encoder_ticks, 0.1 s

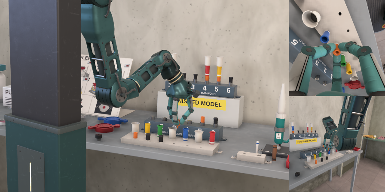R joints 5 9 109 -24 -85 -145, 464 -78 98, 0 0 -100, -72 70 0, 10, tips 0 -12 151, 11 6 151, -13 7 152. Torso joints 787. Base. Camera -1019 -1038 551, 78 59 -20, 61 -79 3
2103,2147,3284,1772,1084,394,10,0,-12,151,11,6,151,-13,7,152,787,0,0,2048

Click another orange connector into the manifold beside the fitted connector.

2073,2244,3175,1756,1083,423,0,0,-1,145,-4,-3,142,4,-3,142,787,0,0,2048
